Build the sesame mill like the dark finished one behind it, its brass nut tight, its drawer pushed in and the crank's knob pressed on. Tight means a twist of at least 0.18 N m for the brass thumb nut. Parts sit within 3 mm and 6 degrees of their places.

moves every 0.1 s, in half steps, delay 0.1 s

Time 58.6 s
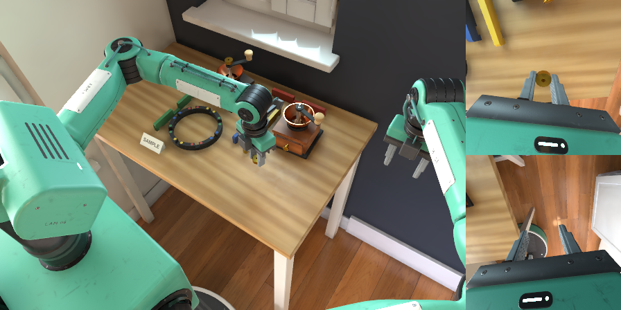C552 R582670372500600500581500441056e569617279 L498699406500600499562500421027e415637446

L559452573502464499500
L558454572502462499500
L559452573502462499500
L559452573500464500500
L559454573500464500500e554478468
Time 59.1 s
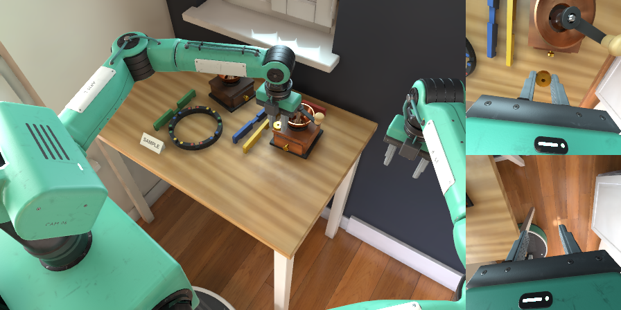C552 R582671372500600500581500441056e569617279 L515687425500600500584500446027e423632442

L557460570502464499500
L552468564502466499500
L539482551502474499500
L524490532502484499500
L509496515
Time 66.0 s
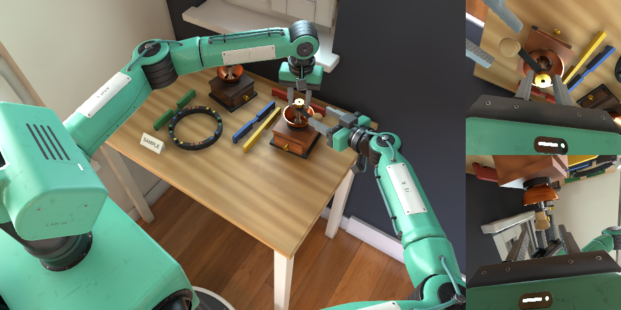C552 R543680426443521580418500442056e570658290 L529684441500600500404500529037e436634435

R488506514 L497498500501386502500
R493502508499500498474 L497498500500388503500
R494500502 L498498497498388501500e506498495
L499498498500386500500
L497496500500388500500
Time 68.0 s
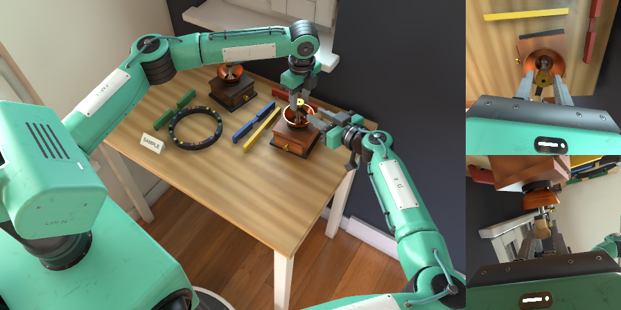C552 R540682430444521580418500443030e569658293 L529685441500600499577500563037e436630434

L497500500500434500500
L499498498500472500500
hold
hold
L496498498500502500464
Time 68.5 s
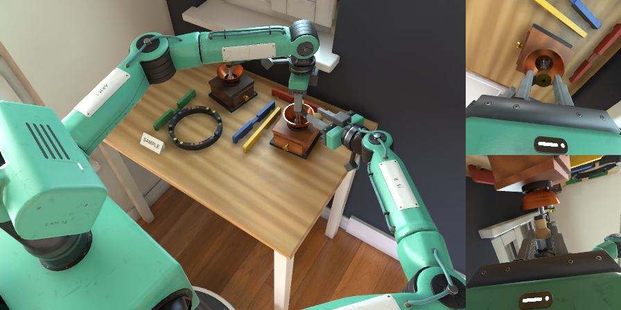C552 R540682430444521580418500443030e569658293 L530684441500600500527500596037e436629434

L496498498500508500500
L497500500500546500500
L497500500500588500500
L497502500502610499500e508508497
L497502500500614497500
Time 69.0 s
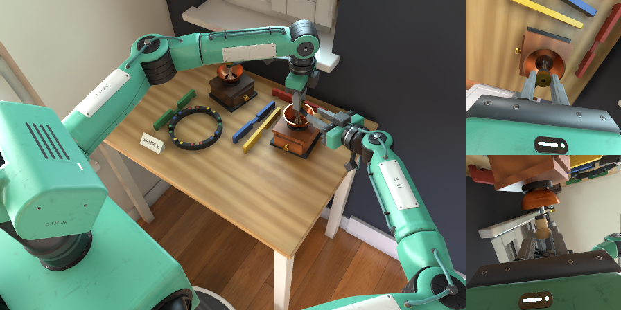C552 R540682430444521580418500443030e569658293 L530684441500600499555501583027e436630434

L497502500500614497500
L497504500502614499500e503510498
L497504500502616499500
L499504498500614497500
L497504500499614498500e503508498
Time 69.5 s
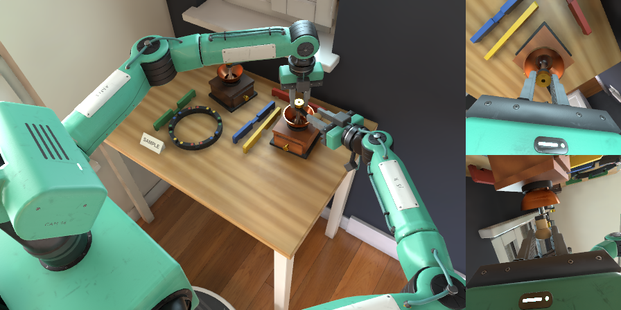C552 R540682430444521580418500443030e569658293 L529684441500600500600500495027e436631434

L497504500499614498500
L499504498500616497500
L499504498500614497500e506508498
L498504497499614498500
L498504497499614498500
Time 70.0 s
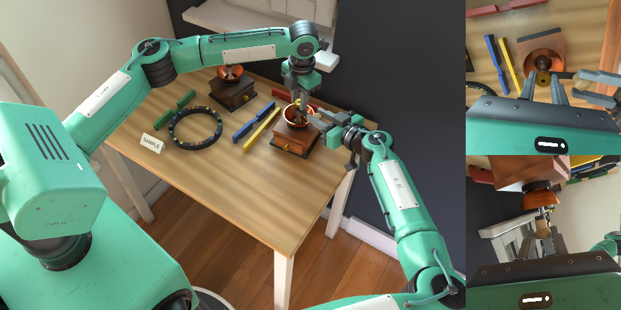C552 R540682430444521580418500443030e569658293 L529684441500600500556500417027e436632434

L498504497500616497500e509508498
L496504498499614498500
L496504498499614498500
L497504500499614498500e508508497
L496504498500614500500
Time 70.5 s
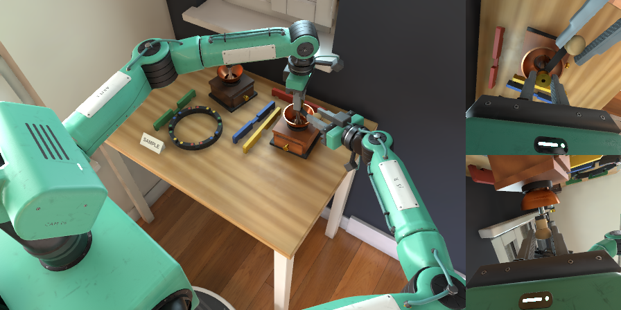C552 R540682430444521580418500443030e569658293 L530684441500600500449500414027e436634435

L496504498502614499500
L497504500500614497500e502506499
L497504500499612498500
L497504500499614498500
L497504500500614497500
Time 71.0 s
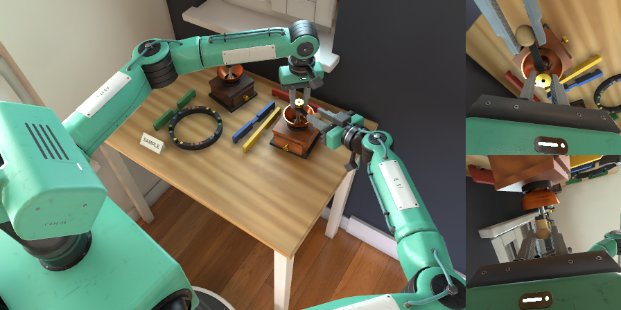C552 R540682430444521580418500443030e569658293 L529685441500600500400500500027e436634434

L497504500500614497500e502504499
L499504498500614497500
L499504498500614497500
L499504498499608498500
L497504500499568498500e506506498
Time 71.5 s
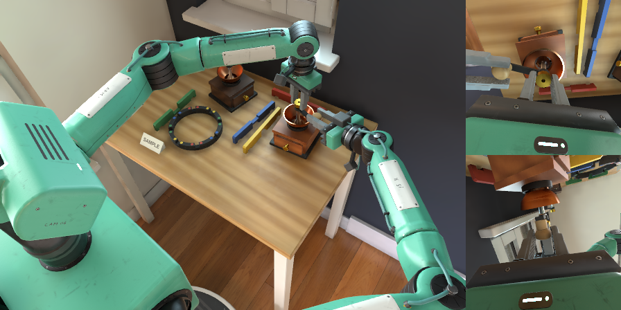C552 R540682430444521580418500443030e569658293 L529685441500600500448500586027e437635434

hold
hold
hold
L498504497500500500510
R498496501 L498504497500492500500
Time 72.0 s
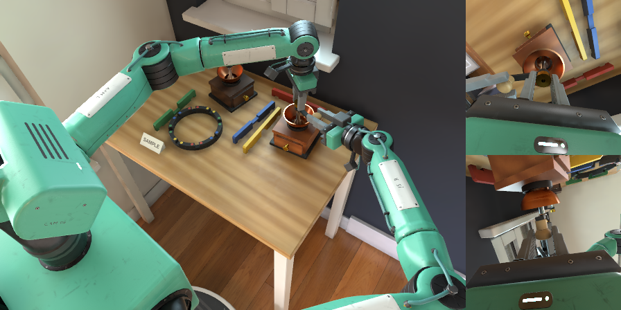C552 R540682430444521580418500443030e569658293 L529685441500600500476500597027e436635435

R498494501 L499502498499454498500
R497494500 L497496500499412498500e506496498
L496494498498390501500
L496494498498388501500
L497496500498388501500
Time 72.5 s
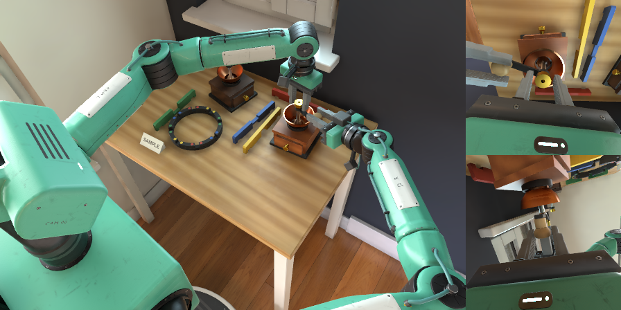C552 R540681430444521580418500443030e569658293 L529685441500600500424500565037e436634435

L497498500500386503500e508498494
L497498500500386503500
L499496498500388500500
L497496500500386500500e508498497
L497498500498386501500
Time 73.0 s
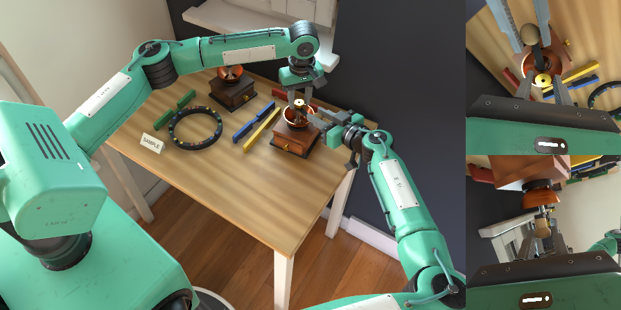C552 R540681430444521580418500443030e569658293 L530685441500600500402500479037e436634435

L497496500498386501500
R497498500 L496498498500386503500e506500495
L496498498500386503500
L499498498500388500500e509496495
L497498500500386500500
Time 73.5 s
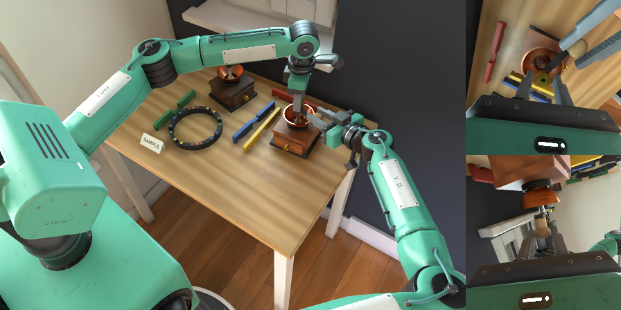C552 R540681430444521580418500443030e569658293 L529684441500600499479499402037e436633434

L497498500498388501500
L497498500498386501500e506498495
L497498500498386501500
L496496498500386500500
L496500498498388501500e505498496
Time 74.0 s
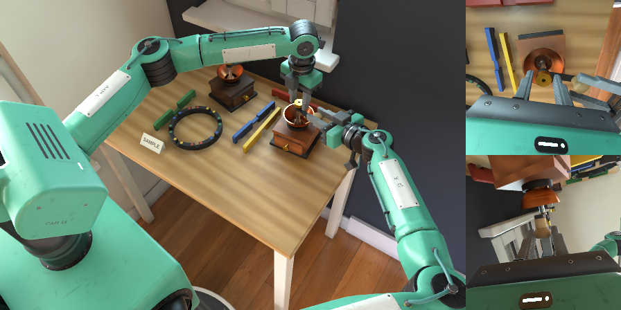C552 R540681430444521580418500443030e569658293 L529684441500600499573499431037e436632434

L499500498498388501500
L499498498500388503500
L497498500500386503500
L497496500500386500500e505494496
L497498500500386500500
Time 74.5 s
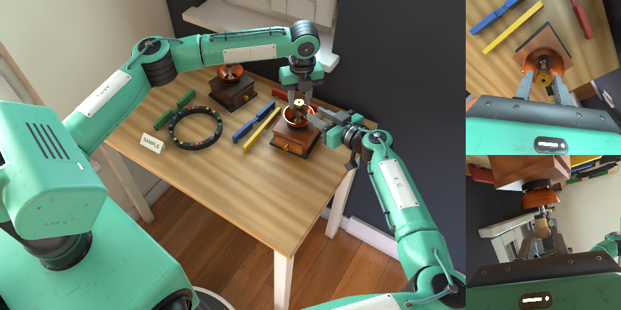C552 R540682430444521580418500443030e569658293 L530685441499600499596501526037e437632434

L497496500500386500500
L497498500500386500500e505496496
L497498500500394500500
L496498498500432500500
hold
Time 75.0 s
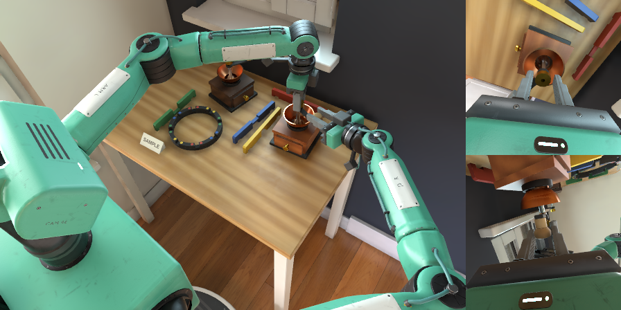C552 R540681430444521580418500443030e569658293 L530684441500600500532500595037e436629434

hold
hold
L499498498500500500464
L499498498500506500500
L497500500500546500500
L497500500500588500500
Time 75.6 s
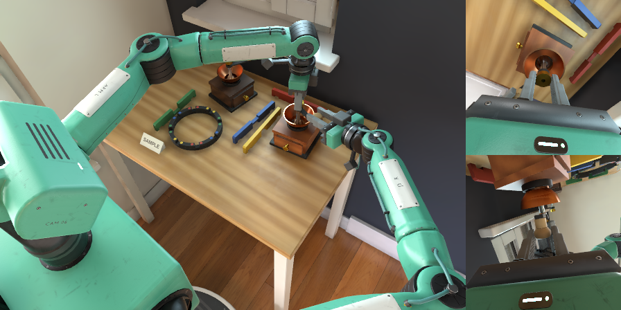C552 R540682430444521580418500443030e569658293 L530685441500600500529500596027e436630434

L497502500500610500500e506508495
L496502498500614497500
L496504498500616497500
L497504500500614500500e506510495
L497504500500614500500
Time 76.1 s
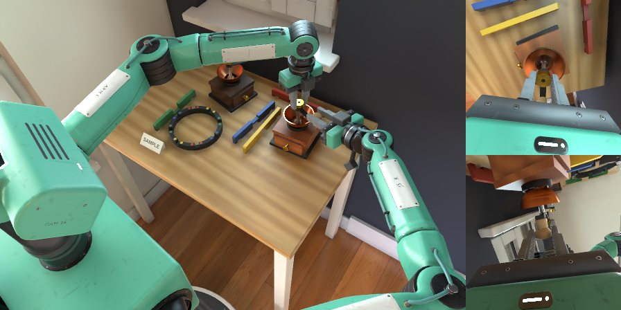C552 R540681430444521580418500443030e569658293 L529684441500600500593500535027e436631434

L497504500502616499500
L497504500500614497500e504506499
L497504500499614498500
L499504498499614498500
L499504498500614497500
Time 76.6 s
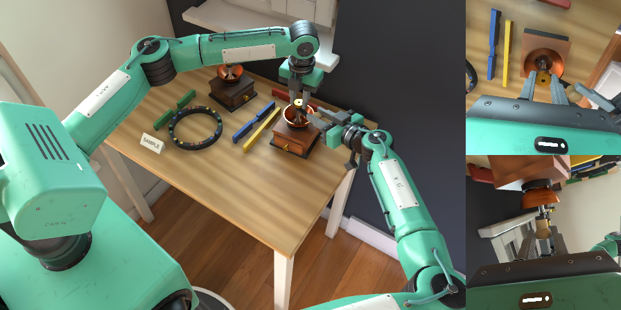C552 R540681430444521580418500443030e569658293 L529685441500600500584500446027e436632434

L498504497500616497500e504508499
L496504498499614498500
L496504498499614498500
L496504498500612500500e505506496
L496504498500614500500
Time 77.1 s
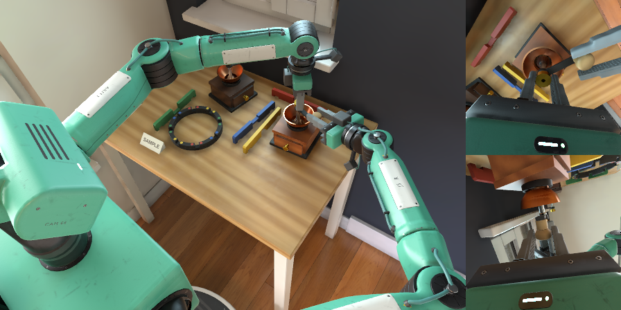C552 R540681430444521580418500443030e569658293 L529685441500600500488500401027e436634435

L496504498500614500500
L497504500499616498500e503508498
L497504500499614498500
L497504500499612498500
L496504498502614499500e506510498
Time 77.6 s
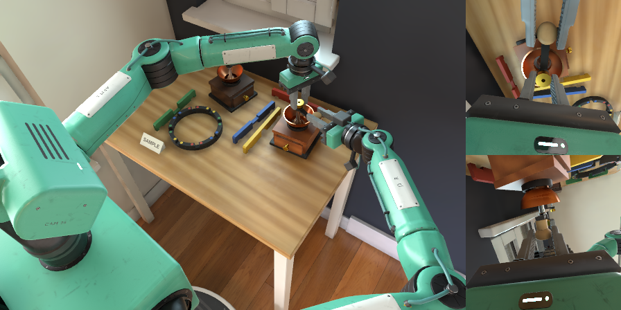C552 R540681430444521580418500443030e569658293 L530685441500600500409500459027e436634434

L496504498500616497500
L497504500499614498500e500504497
L497504500499612498500
L499504498500614497500
L499504498500614497500e506510498
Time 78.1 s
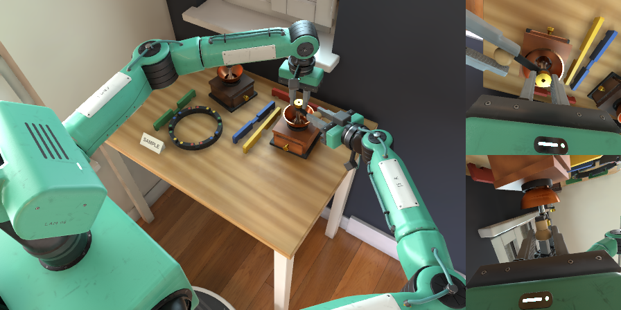C552 R540681430444521580418500443030e569658293 L529685441500600500413500548027e436634434

L499504498499608498500
L497504500499568498500
L496504498499526498500
hold
hold
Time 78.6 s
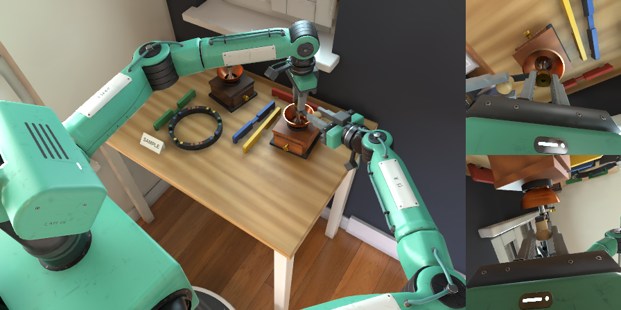C552 R540682430444521580418500443030e569658293 L529685441500600500475500597027e436635435

R497496500 L499504498500500500510
L499504498500492500500
R497496500 L499504498497454500500e505502496
R497496500 L497496500497414500500
L496494498498390501500
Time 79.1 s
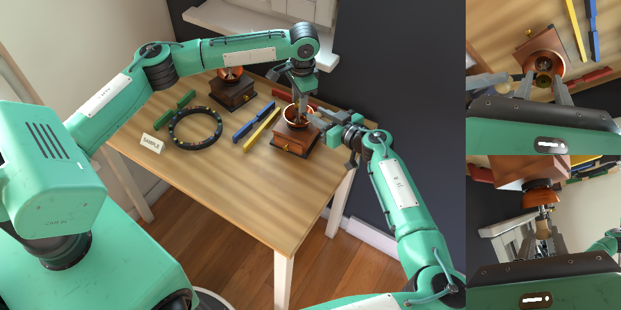C552 R540681430444521580418500443030e569658293 L530686441500600500464500593037e436636435

L496496498501388502500e506494495
R497498500 L497498500501388502500
L497494500500386500500
L496496498498386501500e505500496
L497496500498386501500
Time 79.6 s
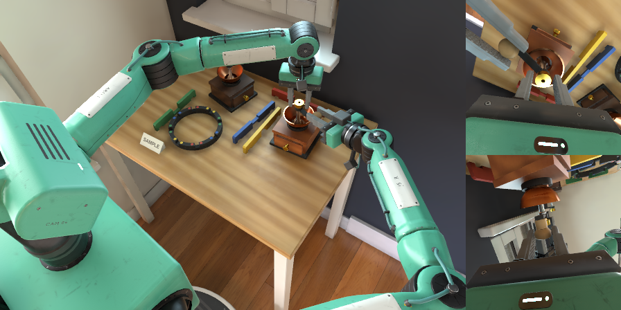C552 R540681430444521580418500443030e569658294 L530685441500600500402500519037e436634435

L499496498498386501500
L499498498498386501500e506502495
L497498500500388503500
L497498500501388502500e506498495
L496498498500388500500
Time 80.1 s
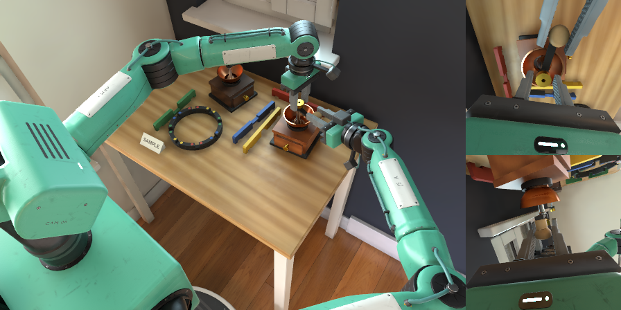C552 R540681430444521580418500443030e569658294 L530685441500600499433499425037e436634434

L496498498500386500500e503500498
L497498500498388501500
L497498500498386501500e506496495
L497498500498388501500
L497498500498388501500
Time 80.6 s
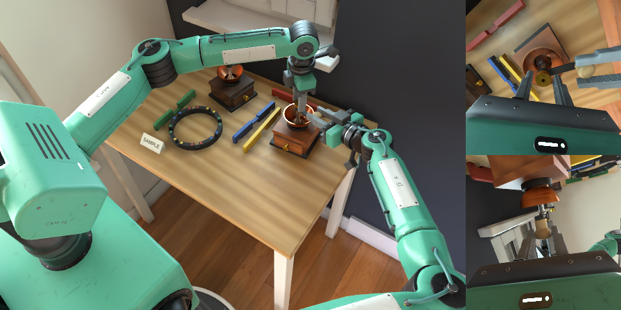C552 R540681430444521580418500443030e569658294 L530685441500600500519500402037e436633434

L498500497498386501500e506500495
L499498498500386500500
L497496500501386502500
L497498500498386501500e506496495
L497498500498386501500
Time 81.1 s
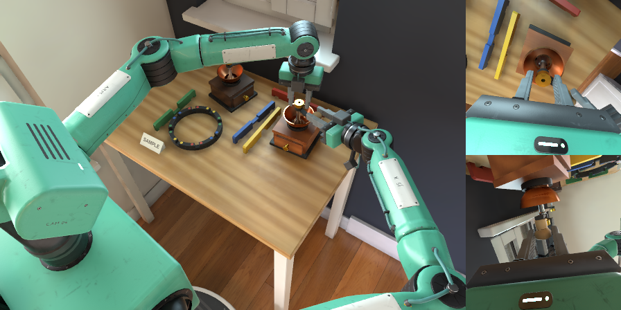C552 R540681430444521580418500443030e569658294 L530685441500600500597500475037e436632434

L497496500500388500500
L496498498500388500500
L496498498498386501500e505498496
L497498500498386501500
L499498498500394500500
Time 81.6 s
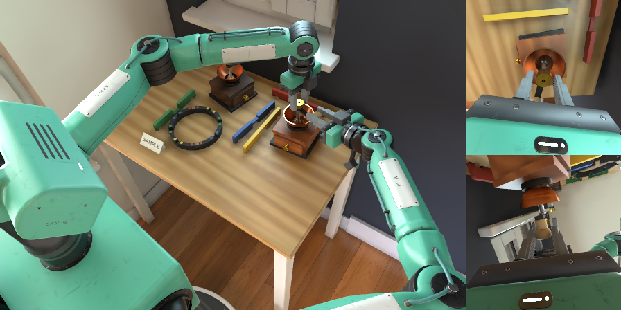C552 R540681430444521580418500443030e569658294 L529685441500600499571500570037e436631434

L499498498500432500500
L497498500500472500500
hold
hold
L497498500500500500464
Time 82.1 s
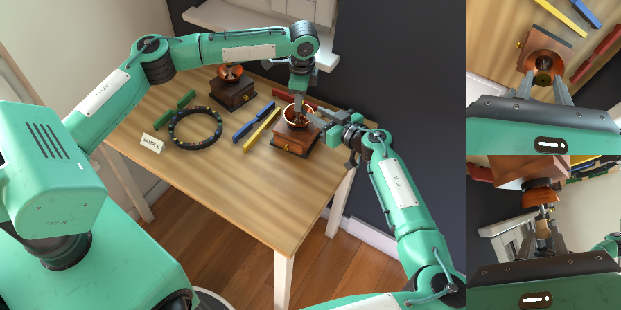C552 R540681430444521580418500443030e569658294 L530685441500600500527500596037e436630434

L497498500500508500500e504496495
L496500498500546500500e506500495
L498500497502588499500
L498502497502610499500
L497502500500614500500e509512495
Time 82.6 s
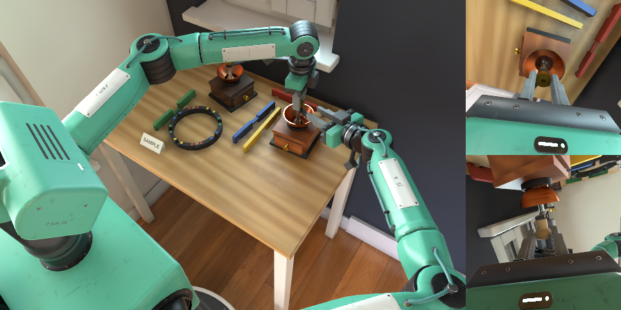C552 R540681430444521580418500443030e569658294 L529685441500600500556500583027e436630434

L497504500499614498500
L497504500499612498500e508506497
L497504500500614497500
L497504500502614499500
L497504500502614499500e506510498
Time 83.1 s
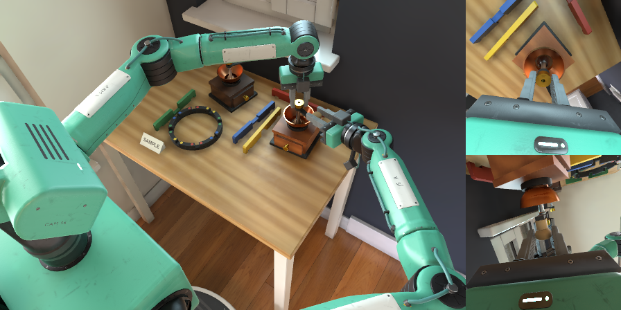C552 R540681430444521580418500443030e569658294 L529685441500600500600500495027e436631434

L497504500500614497500
L497504500499612498500
L499504498499614498500e502508496
L499504498500614497500
L498504497500614497500
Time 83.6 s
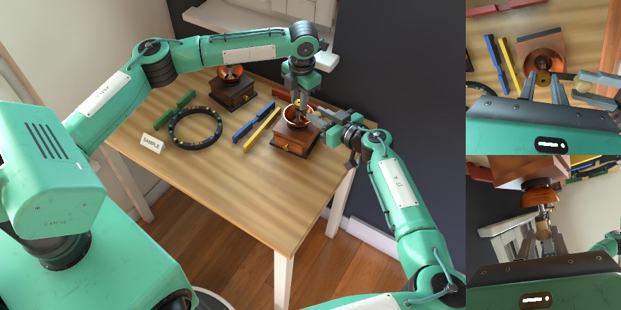C552 R540681430444521580418500443030e569658294 L529685441500600500547500412027e436633434

L496504498499614498500e506508498
L497504500499614498500
L496504498499614498500
L498504497502614499500e508506497
L496504498500614500500
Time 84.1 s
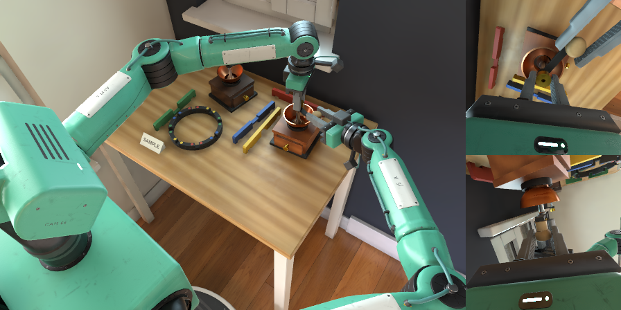C552 R540681430444521580418500443030e569658294 L529685441500600500449500414027e436634435

L497504500499614498500
L497504500499614498500e503510498
L497504500500614497500
L497504500500614497500
L497504500500614497500e504506499
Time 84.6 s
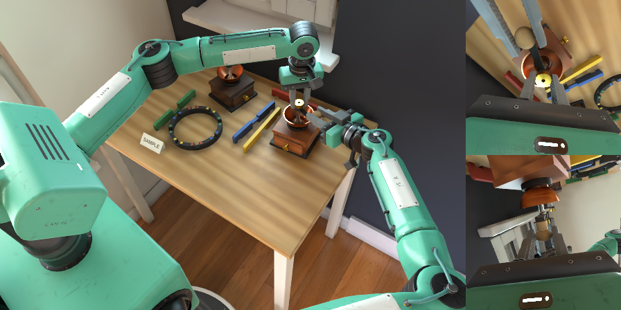C552 R540681430444521580418500443030e569658294 L529685441500600500400500500027e436634434

L497504500500614497500
L497504500500612497500
L499504498499614498500e502508496
L499504498499606498500
L499504498499568498500
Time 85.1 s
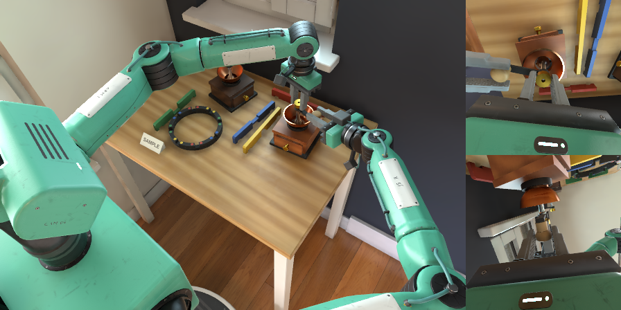C552 R540681430444521580418500443030e569658294 L529685441500600500448500586027e436635435

L498504497499526498500
hold
hold
L497504500499500498510
L497504500499492498500
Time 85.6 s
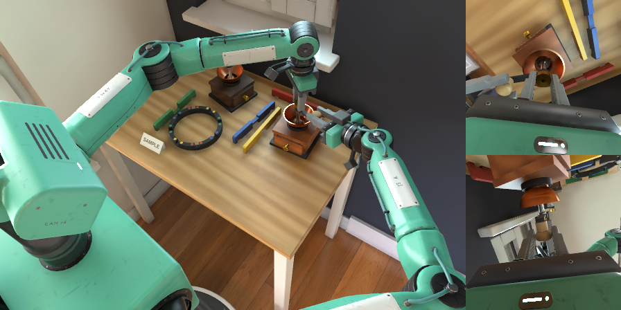C552 R540681430444521580418500443030e569658294 L529685441500600500476500597027e436635435

L497500500498454501500
L498496497498412501500e504498495
L498496497500392500500
L497496500500386500500
L497496500498386501500e509498495
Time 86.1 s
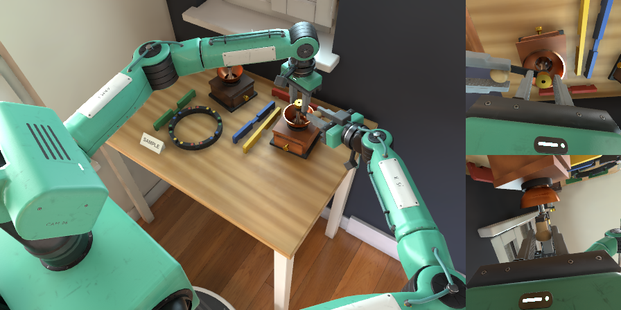C552 R540681430444521580418500443030e569658294 L530685441500600500431500573037e436635435

L497496500498386501500
L497496500500386503500
L496498498500386503500e504500495
L497498500500388500500
L497496500500386500500
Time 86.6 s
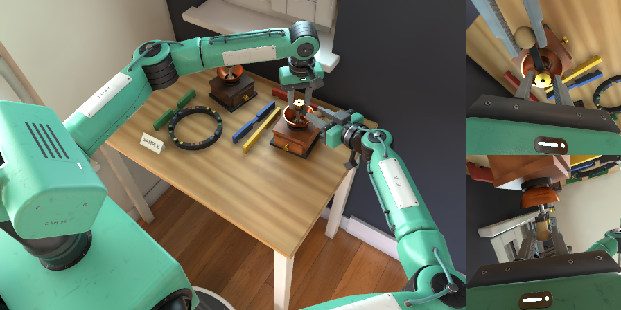C552 R540681430444521580418500443030e569658294 L529685441500600499402500478037e436634435

L497498500498388501500e506498495
L499498498498386501500
L499498498500386503500
L496498498500388503500e504498495
L496498498500388500500
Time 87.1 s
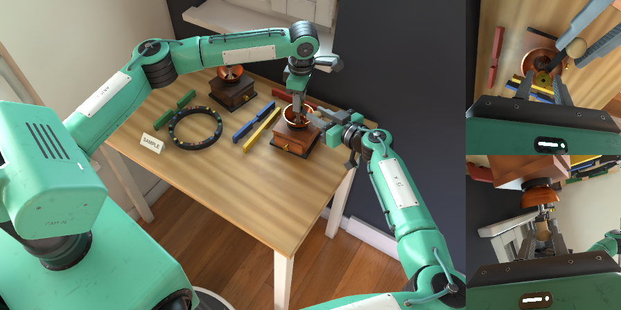C552 R540681430444521580418500443030e569658294 L530685441500600500469500405037e436634434

L497496500500386500500
L497498500498386501500e506500495
L497498500498386501500
L499498498500386500500
L496500498498386501500e505498496
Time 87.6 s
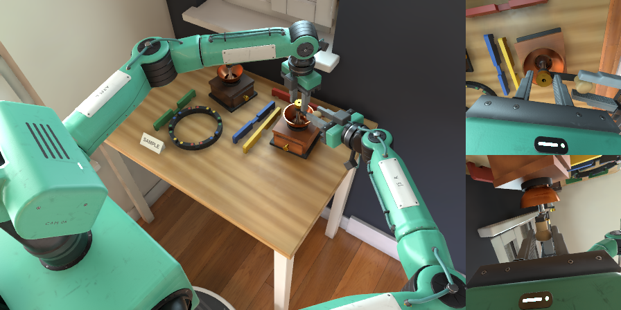C552 R540681430444521580418500443030e569658294 L529685441500600500565500424037e436632434

L497498500498386501500
L497496500498386501500
L498498497500386500500e508500497
L497498500501388502500
L497498500498386501500
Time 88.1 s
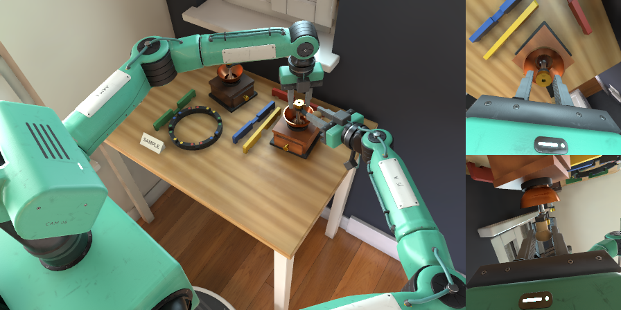C552 R540681430444521580418500443030e569658294 L529685441500600499599500516037e436631434

L497498500498388501500e506498495
L497498500500386500500
L499496498500394500500
L496498498500434500500
L497498500500474500500
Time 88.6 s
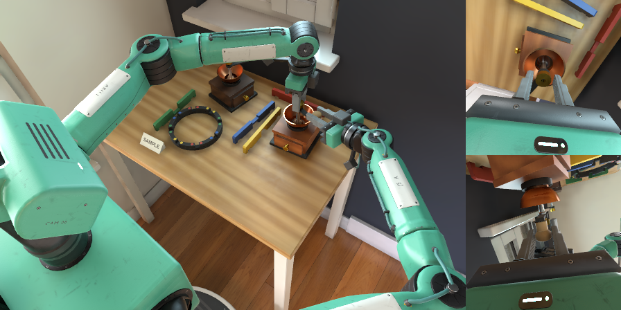C552 R540681430444521580418500443030e569658294 L530685441500600500546500589037e436631434

L497498500
hold
L496498498500500500464
Le506496495
L497498500500508500500
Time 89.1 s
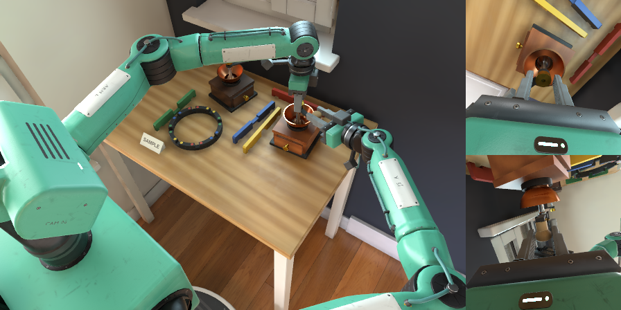C552 R540681430444521580418500443030e569658294 L529685441500600500527500596029e436631434

L499500498500550500500
L497500500502594499500
L497502500502616499500e508508497
L497504500500620497500
L497504500500620497500
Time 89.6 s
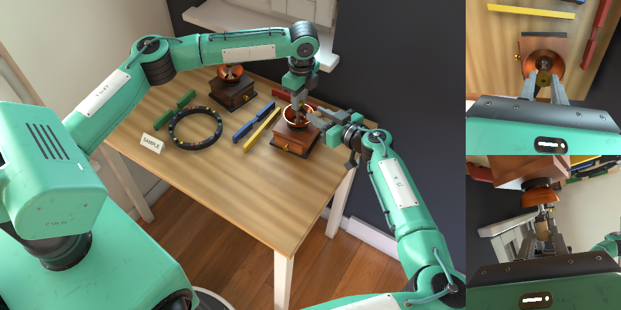C552 R540681430444521580418500443030e569658294 L529685441500600500574500567027e436631434

L497504500502622499500e506512498
L499504498502622499500
L499504498500622500500e504508495
L499504498499622498500
L496504498499622498500e506508498
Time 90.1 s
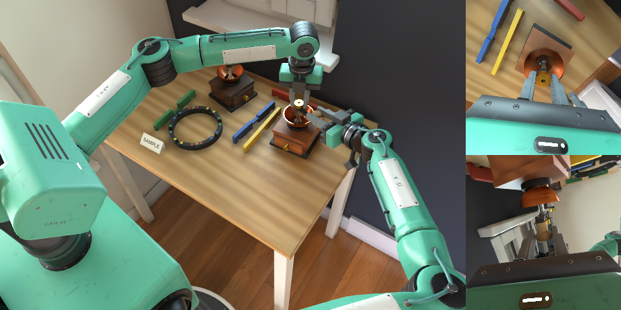C552 R540681430444521580418500443030e569658294 L529685441500600500594500465027e436632434

L496504498500622497500
L496504498500622497500
L499504498499622498500e505510496
L499504498499624498500
L498504497499620498500
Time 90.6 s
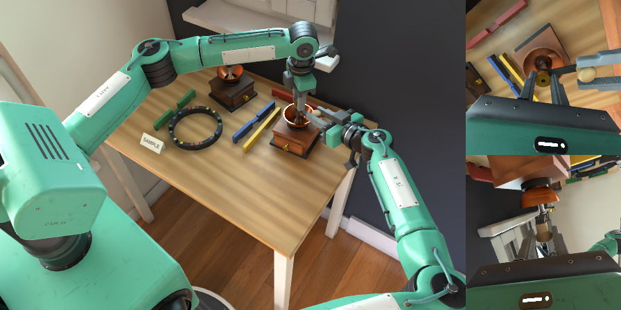C552 R540681430444521580418500443030e569658294 L529685441500600500522500403027e436633434

L496504498499620498500e503506498
L496504498500620500500
L496504498502616499500
L496504498500604500500
L497504500499586498500e503506498
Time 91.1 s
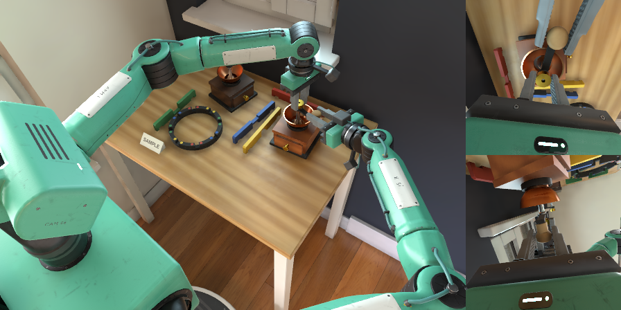C552 R540681430444521580418500443030e569658294 L530685441500600500418500443027e436634434

L497504500499566498500
L497504500499550498500
L497504500500528500500
L497504500500512500500
hold
